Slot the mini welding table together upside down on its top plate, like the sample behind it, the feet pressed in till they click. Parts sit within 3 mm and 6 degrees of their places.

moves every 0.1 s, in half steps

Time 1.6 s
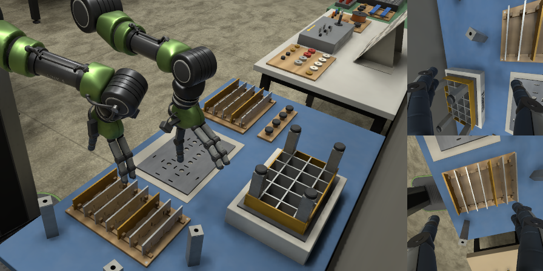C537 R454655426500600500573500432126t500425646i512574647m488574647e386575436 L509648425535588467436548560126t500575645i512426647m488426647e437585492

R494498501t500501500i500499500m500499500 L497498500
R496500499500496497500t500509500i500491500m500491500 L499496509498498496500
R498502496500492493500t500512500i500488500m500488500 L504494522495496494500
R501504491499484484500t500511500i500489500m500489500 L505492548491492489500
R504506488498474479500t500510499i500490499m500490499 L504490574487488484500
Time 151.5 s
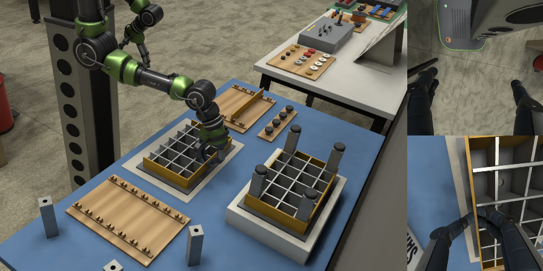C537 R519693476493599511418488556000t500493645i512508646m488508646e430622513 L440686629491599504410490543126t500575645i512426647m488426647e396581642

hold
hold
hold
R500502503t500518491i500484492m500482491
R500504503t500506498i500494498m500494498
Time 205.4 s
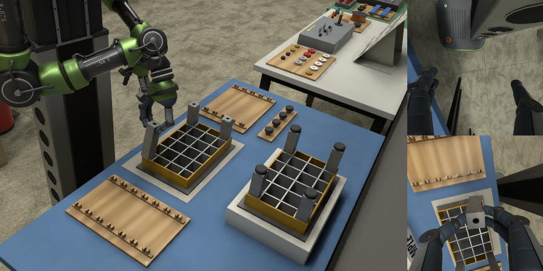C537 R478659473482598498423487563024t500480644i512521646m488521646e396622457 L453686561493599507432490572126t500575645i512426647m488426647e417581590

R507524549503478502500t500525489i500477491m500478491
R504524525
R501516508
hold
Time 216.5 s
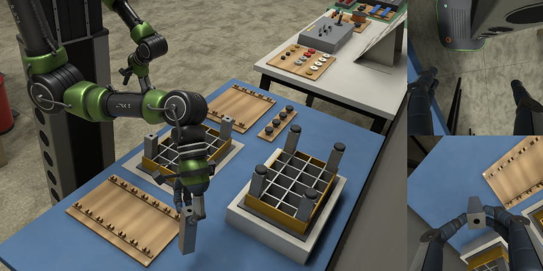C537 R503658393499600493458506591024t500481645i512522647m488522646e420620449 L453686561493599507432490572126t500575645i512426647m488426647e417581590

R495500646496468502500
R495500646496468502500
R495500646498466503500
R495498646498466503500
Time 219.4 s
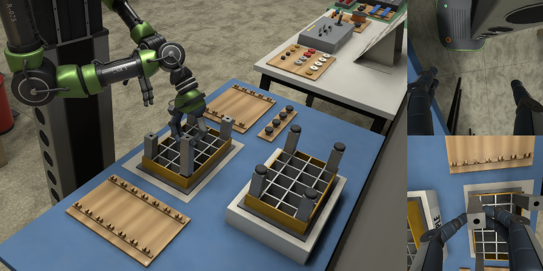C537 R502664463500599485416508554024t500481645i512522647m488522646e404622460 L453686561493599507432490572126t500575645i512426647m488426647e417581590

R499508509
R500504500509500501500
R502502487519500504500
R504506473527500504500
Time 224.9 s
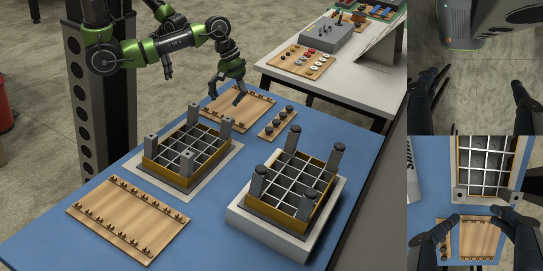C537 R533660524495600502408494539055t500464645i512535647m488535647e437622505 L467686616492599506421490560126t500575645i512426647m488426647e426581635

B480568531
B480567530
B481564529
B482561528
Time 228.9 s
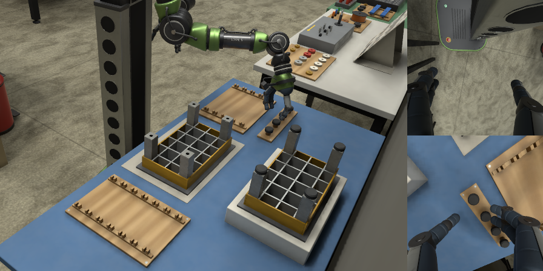C537 R580680534500600500454500589055t500464645i512535647m488535647e487617559 L472686677491599504411490545126t500575645i512426647m488426647e428581691

R500574500
R500558500
R499540502
R499522502
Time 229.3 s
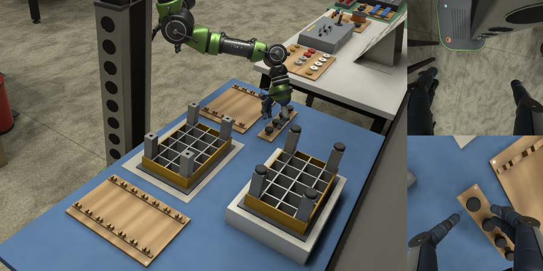C537 R581689534500600500454500589055t500464645i512535647m488535647e488617559 L472686677491599504411490545126t500575645i512426647m488426647e428581691

hold
hold
hold
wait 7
R495500494
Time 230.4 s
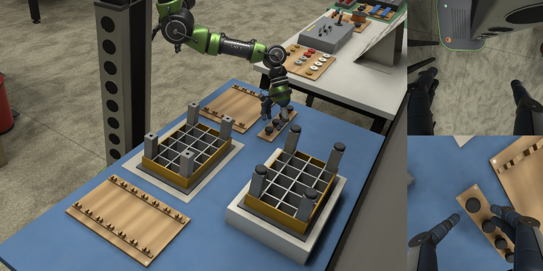C537 R580690534500600500454500589055t500464645i512535647m488535647e488617559 L472686677491599504411490545126t500575645i512426647m488426647e428581691

R490502490
R486504485
R483506486
R488504489
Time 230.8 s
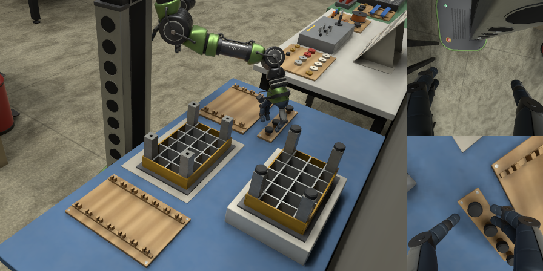C537 R579690532500600500454500589055t500464645i512535647m488535647e487617558 L472686677491599504411490545126t500575645i512426647m488426647e428581691

R492502494
hold
hold
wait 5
R497508500498498499500t500505500i500495500m500495500
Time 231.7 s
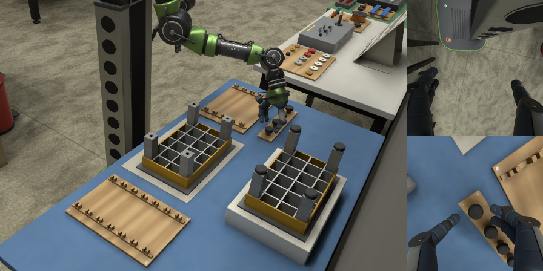C537 R578691531500600500454500589055t500464645i512535647m488535647e486618558 L472686677491599504411490545126t500575645i512426647m488426647e428581691

R499516502
R499524502i500495500m500495500
R499524502t500505500i500494500m500495500
R498518499i500494500m500495500
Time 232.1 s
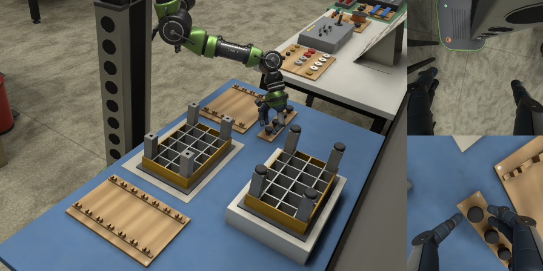C537 R578694531500600500453500588042t500470645i512529647m488529647e486617558 L472686677491599504411490545126t500575645i512426647m488426647e428581691

R498512499t500504500i500494500m500495500
Rt500504500i500494500m500495500
R500502500t500504500i500494500m500495500
Rt500504500i500494500m500495500
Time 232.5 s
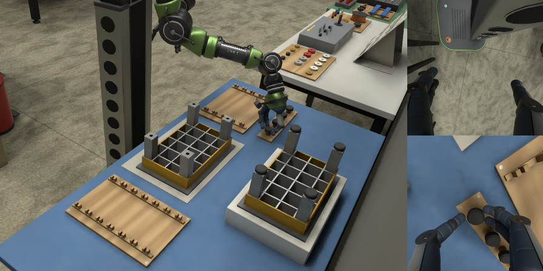C537 R578695531500600500453501588031t500474645i512522647m488524647e487617558 L472686677491599504411490545126t500575645i512426647m488426647e428581691

Rt500504500i500494500m500495500
Rt500504500i500494500m500495500
Rt500504500i500494500m500495500
Rt500504499i500495498m500496499
Rt500515495i500488495m500488496
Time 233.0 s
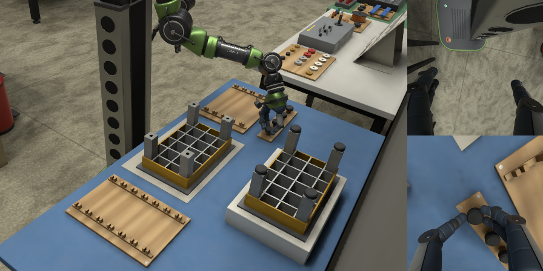C537 R578695531500600500453501588025t500477646i512518648m488520647e487617558 L472686677491599504411490545126t500575645i512426647m488426647e428581691

R498494499t500525489i500480491m500481492
R498488499t500527487i500479490m500479491
R498480499t500527487i500478490m500478491
R499470502t500526488
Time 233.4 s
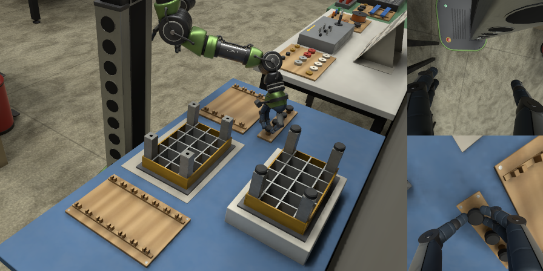C537 R578694531500600500453501588021t500480644i512517646m488519646e486618558 L472686677491599504411490545126t500575645i512426647m488426647e428581691

R499448502
R499422502
R500402500
R498390499
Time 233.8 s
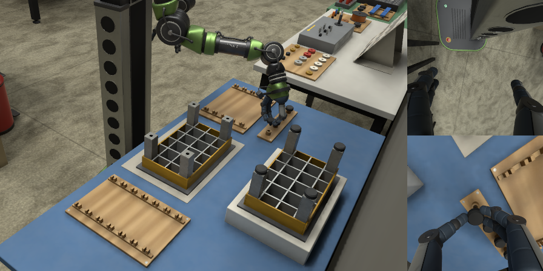C537 R578684532501600499453501588021t500480644i512517646m488519646e484618559 L472686677491599504411490545126t500575645i512426647m488426647e428581691

R492384497502502501500
R481384492502504501500
R458396480502510501500
R432414464502514501500
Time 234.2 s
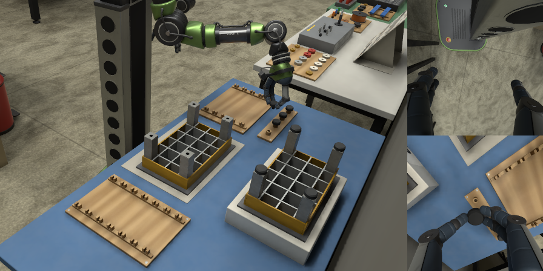C537 R576665530501600500455500589021t500480644i512516646m488519646e482619558 L472686677491599504411490545126t500575645i512426647m488426647e428581691

R407442452502520501500
R389466442502524501500
R377486438502526501500
R374496436502526501500
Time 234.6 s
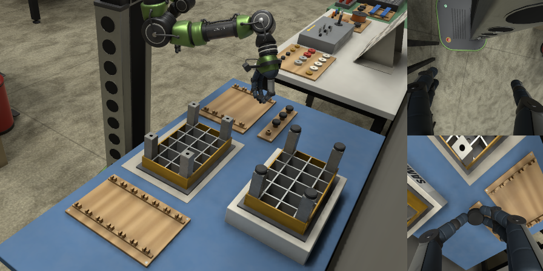C537 R560658522501600501466499594021t500480644i512517646m488519646e472621558 L472686677491599504411490545126t500575645i512426647m488426647e428581691

R374500436502528501500
R375500434500528503500
R374500436500528503500
R374500436500526503500
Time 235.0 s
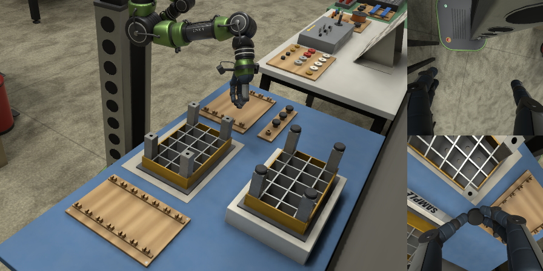C537 R539658511501600502481498598021t500480644i512517646m488519646e459622561 L472686677491599504411490545126t500575645i512426647m488426647e428581691

R374500436500526500500t500525489m500477490
R374500436500528500500
R375500434500528500500
R375500434500528503500
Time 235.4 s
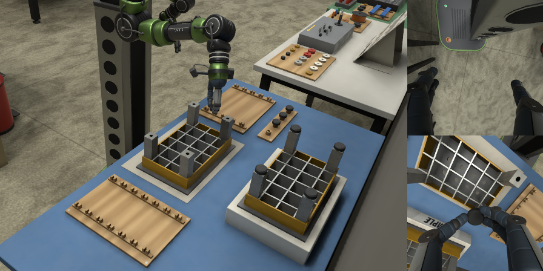C537 R519658501501600503496497600021t500480644i512516646m488519646e450622567 L471686677491599504411490545126t500575645i512426647m488426647e428581691

R377500435500528503500
R375500434500528503500
R375500434502526501500
R375500434502526501500
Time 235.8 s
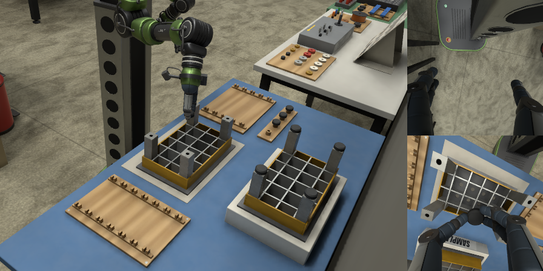C537 R499658490502600504511496599021t500480644i512516646m488519646e449622572 L471686677491599504411490545126t500575645i512426647m488426647e428581691

R377500435499526502500
R380502438499526502500
R399512446499522502500
R424524459500518503500
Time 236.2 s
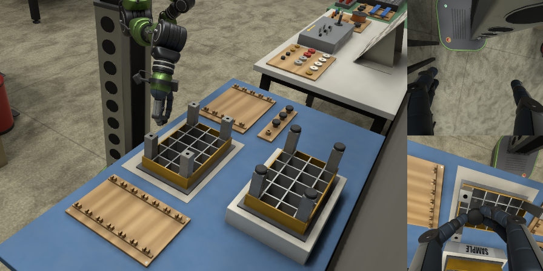C537 R480658480503600504525495597021t500480644i512516646m488519646e452622573 L471686677491599504411490545126t500575645i512426647m488426647e428581691

R454530475
R479528488
hold
hold
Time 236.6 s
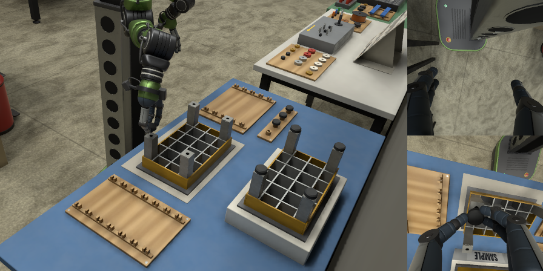C537 R474663477502600505529495595021t500480644i512516646m488519646e453622573 L471685677491599504411490545126t500575645i512426647m488426647e428581691

R500502500
hold
hold
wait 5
R502506504
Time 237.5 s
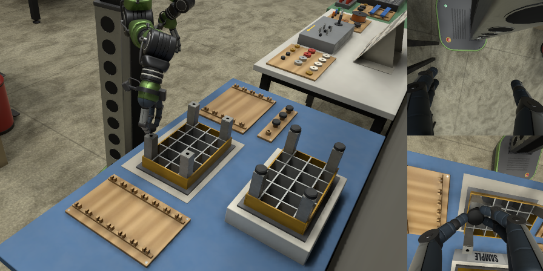C537 R474663477501600504529496596021t500480644i512516646m488519646e453622573 L471686677491599504411490545126t500575645i512426647m488426647e428581691

R500512507
R500516507
R499516504
R502514501
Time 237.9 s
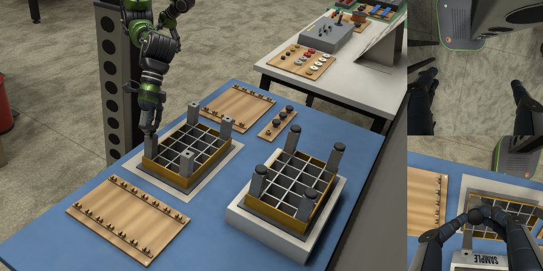C537 R474666478501600504529496595021t500480644i512516646m488519646e453622574 L471686677491599504411490545126t500575645i512426647m488426647e428581691

R502512501
R502512501
R500512500
R500510500
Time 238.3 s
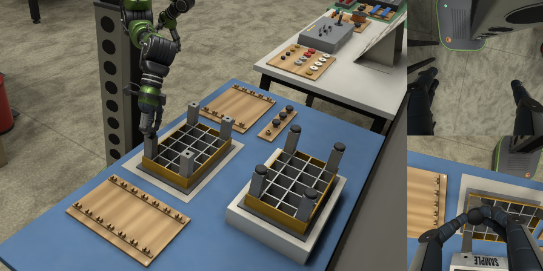C537 R474668478501600504529496596021t500480644i512516646m488519646e453622574 L471686677491599504411490545126t500575645i512426647m488426647e428581691

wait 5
R502500501
R503500500
Rm500476489
hold
hold
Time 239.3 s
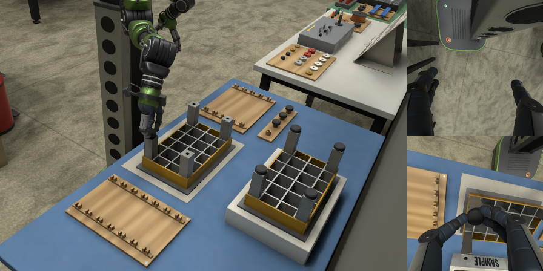C537 R474668478501600504529496595021t500480644i512516646m488519646e453622574 L471686677491599504411490545126t500575645i512426647m488426647e428581691

R502502501t500519493i500483493m500482493
R502504501t500506498i500494498m500494498
Rt500499500i500501500m500501500
R500500500t500498500i500502500m500502500
R501486498496500502500t500497500i500503500m500503500
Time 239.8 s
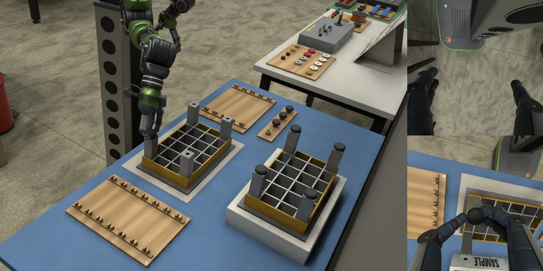C537 R474669478501600504529496596026t500477645i512518647m488521647e453622574 L471686677491599504411490545126t500575645i512426647m488426647e428581691

R501474496492500501500t500497500i500504500m500504500
R501474496492500501500t500494500i500509500m500506500
Rt500497501i500507500m500504500
R500494500
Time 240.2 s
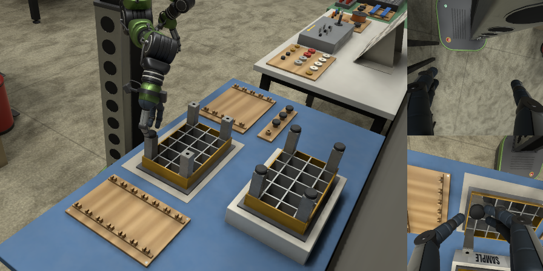C537 R474665477501600500529499596036t500472645i512525647m488526647e452621575 L471686677491599504411490545126t500575645i512426647m488426647e428581691

hold
hold
R500498500t500505500i500495500m500495500
R500496500
Rt500505500i500495500m500495500
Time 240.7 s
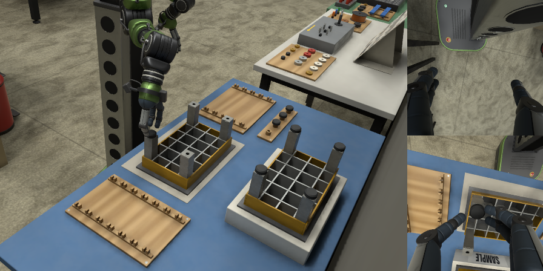C537 R474665477501600500529500596031t500476645i512524647m488524647e452621575 L471685677491599504411490545126t500575645i512426647m488426647e428581691

R502496501t500505500i500495500m500495500
R502498501t500505500i500495500m500495500
R502500501t500505500i500495500m500495500
R500502500t500505500i500495500m500495500
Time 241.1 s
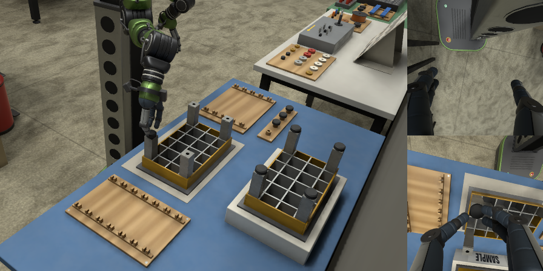C537 R474665477501600500529500596020t500481645i512518647m488518647e452621575 L471686677491599504411490545126t500575645i512426647m488426647e428581691

R500504500t500505500i500495500m500495500
R500506500t500505500i500495500m500495500
R500510500t500505500i500494500m500495500
R502516501t500501500i500499500m500499500
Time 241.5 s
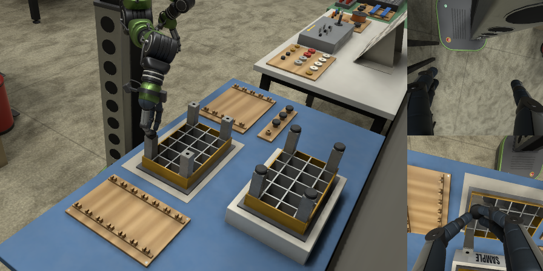C537 R474665477501600500529500596009t500487645i512513647m488513647e452621575 L471686677491599504411490545126t500575645i512426647m488426647e428581691

R502522501t500507497i500494498m500494498
R502524501t500513494i500490496m500490496
R500528500t500516493i500488496m500488496
R500526500t500511496i500493498m500493498
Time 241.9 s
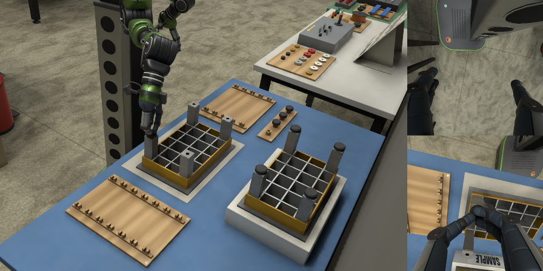C537 R474667477501600499529500596000t500494643i512504643m488504643e452621575 L471686677491599504411490545126t500575645i512426647m488426647e428581691

Rt500503499i500500501m500500501
Rt500498501i500504502m500504502
hold
hold
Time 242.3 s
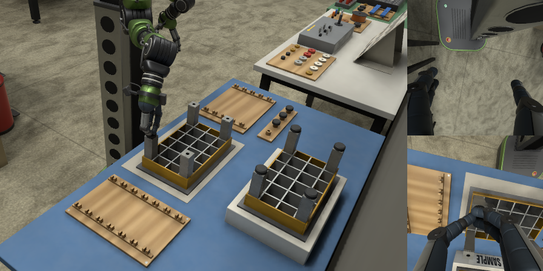C537 R474667477501600499529501596000t500493643i512502642m488502642e452621575 L471686677491599504411490545126t500575645i512426647m488426647e428581691

hold
R502524504
R502526504
hold
hold
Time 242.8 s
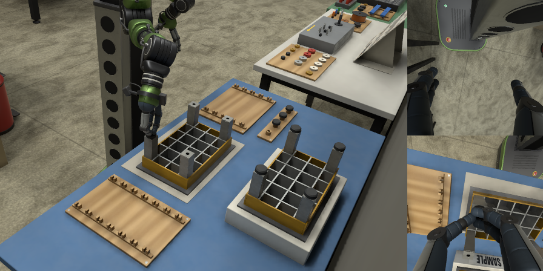C537 R474668477501600498529501596000t500493643i512502642m488502642e452621575 L471686677491599504411490545126t500575645i512426647m488426647e428581691

Rt500501501
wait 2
R503508507t500498501i500507503m500507503
R503488507t500487503i500518505m500518505
R502472504t500477503i500524505m500524505
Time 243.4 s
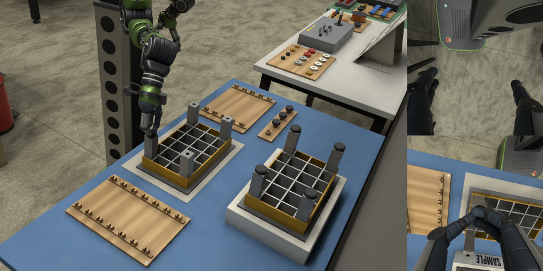C537 R474667477500600499529501596000t500490644i512505643m488505643e452621575 L471686677491599504411490545126t500575645i512426647m488426647e428581691

R508460503t500473502i500530504m500529504
R538464505500494500500i500523501m500522501
R576478510500488500500i500513500m500513500
R613492513500482500500
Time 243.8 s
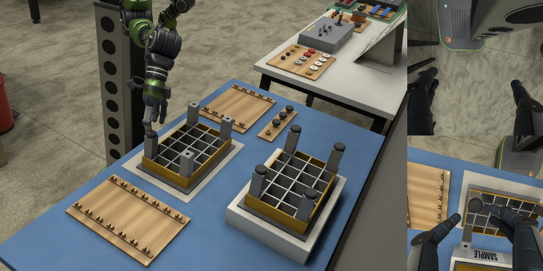C537 R478662478500600500527500596053t500465646i512534647m488534647e452622574 L471685677491599504411490545126t500575645i512426647m488426647e428581691

R635498517500478500500
R644500525500476500500
R646500532500476500500
R641500546500476500500
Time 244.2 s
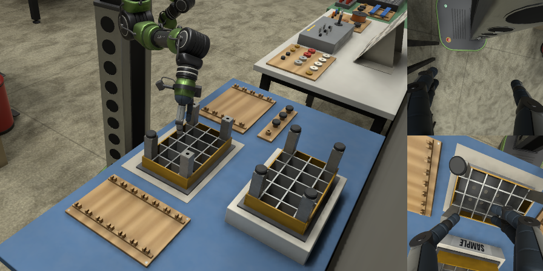C537 R500662481500600500515500599055t500463646i512536647m488536647e453622567 L471685677491599504411490545126t500575645i512426647m488426647e428581691

R636498557501476498500
R630498572501474498500
R623498582501474498500
R620500590501474498500
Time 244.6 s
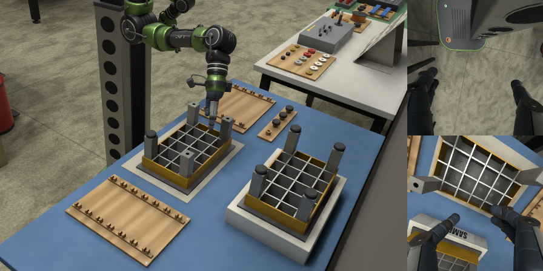C537 R522662491499600499501501600055t500463646i512536647m488536647e456622562 L472685677491599504411490545126t500575645i512426647m488426647e428581691

R618500593501476498500
R614500595501476498500
R614500595501476498500
R614500595501476498500
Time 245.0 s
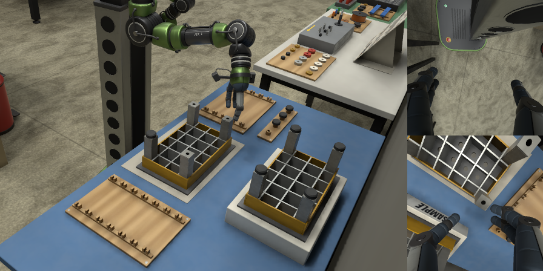C537 R540662506499600499488501599055t500463646i512536647m488536647e462622560 L472685677491599504411490545126t500575645i512426647m488426647e428581691

R616500596501476498500
R616500596501476498500
R614500595501476498500
R614498595501476498500
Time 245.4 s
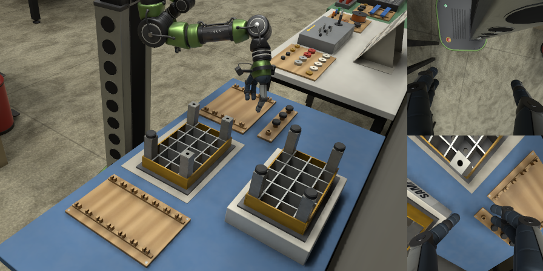C537 R559662522500600499474501597055t500463646i512536647m488536647e472621559 L472685677491599504411490545126t500575645i512426647m488426647e428581691

R612498594501476498500
R612500594503476500500
R609506592503476500500
R596526580501480498500
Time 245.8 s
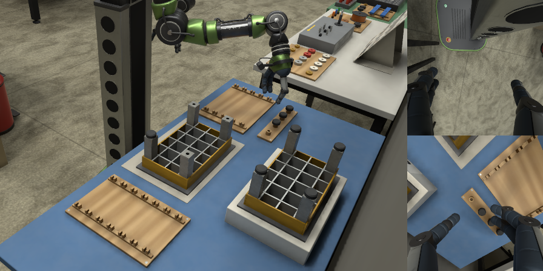C537 R577662537500600500462500592055t500463646i512536647m488536647e486618560 L472685677491599504411490545126t500575645i512426647m488426647e428581691

R575548563501484498500
R546568539501490498500
R522576521
R505580506
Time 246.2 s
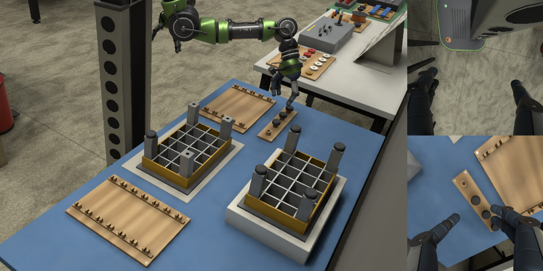C537 R587671545500600500455500589055t500463646i512536647m488536647e493615562 L472686677491599504411490545126t500575645i512426647m488426647e428581691

R502580501
R498578499
R498574499
R498558499
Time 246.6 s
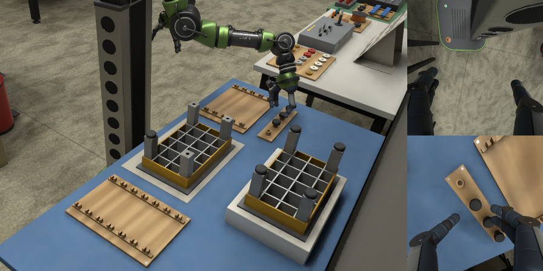C537 R588684545500600500455500589055t500463646i512536647m488536647e495614562 L472686677491599504411490545126t500575645i512426647m488426647e428581691

R498542499
hold
R497510500
hold
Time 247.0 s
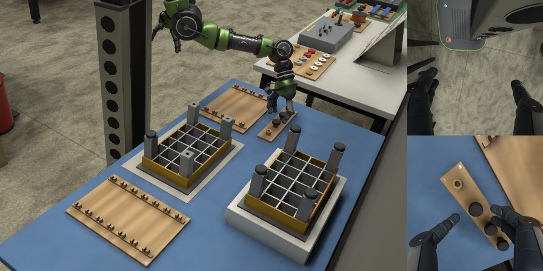C537 R588689545500600500455500589055t500463646i512536647m488536647e495614562 L472686677491599504411490545126t500575645i512426647m488426647e428581691

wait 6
R498498499
hold
hold
R498514499t500505500i500495500m500495500
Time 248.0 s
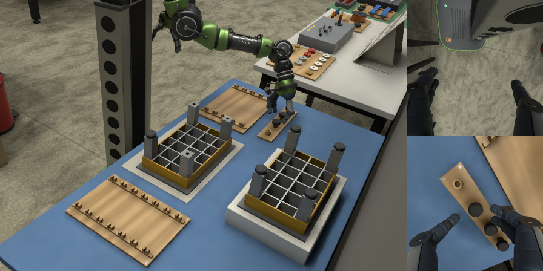C537 R587689545500600500455500589055t500463646i512536647m488536647e495614562 L472686677491599504411490545126t500575645i512426647m488426647e428581691

R498526499
R498534499t500505500i500495500m500495500
R498530499t500506500i500494500m500494500
R498520499t500506500i500494500m500494500
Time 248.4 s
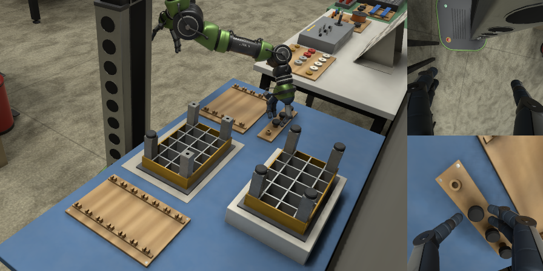C537 R587694545500600500455500589042t500470646i512529647m488529647e497613562 L472686677491599504411490545126t500575645i512426647m488426647e428581691

R497512500t500506500i500494500m500494500
R497506500t500506500i500494500m500494500
Rt500506500i500494500m500494500
Rt500506500i500494500m500494500
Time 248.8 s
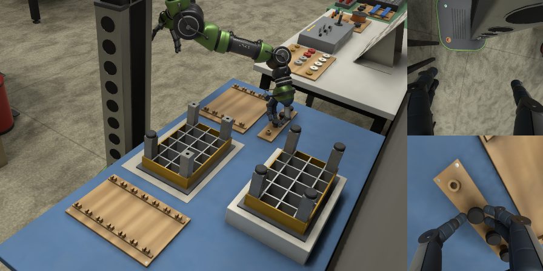C537 R587695545500600500455500589028t500477646i512522647m488522647e497613562 L472686677491599504411490545126t500575645i512426647m488426647e428581691

Rt500506500i500494500m500494500
Rt500501500i500497500m500499500
Rt500511496i500491497m500491497
Rt500521490i500484493m500483493
Rt500529485i500478490m500477490
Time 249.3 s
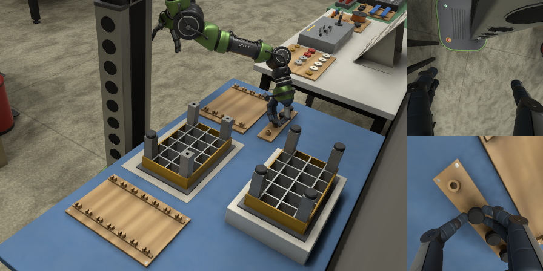C537 R587695545500600500455500589023t500480645i512520647m488520647e497613562 L472686677491599504411490545126t500575645i512426647m488426647e428581691

R500494500
R500488500i500478491m500477490
R497478500t500526487
R497468500t500526488m500476490
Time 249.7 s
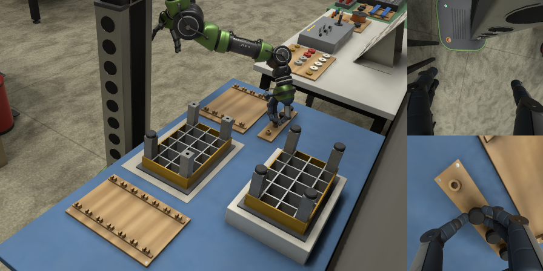C537 R587694545500600500455500589022t500481644i512520646m488520647e497613562 L472686677491599504411490545126t500575645i512426647m488426647e428581691

R497444500
R500420500
R500400500
R498388499
